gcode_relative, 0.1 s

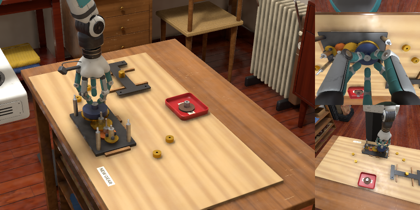R 427 136 872, 0 0 -100, 81 58 0, 36, tips 0 -26 147, 25 -8 147, 15 21 147, -15 21 147, -25 -8 147. Base. Camera -70 -1248 1748, 39 75 -53, 89 -46 1

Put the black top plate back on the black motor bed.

G91 G1 X8.4 Y10.0 Z6.7 A0.0 B0.0 C0.0 S36.9
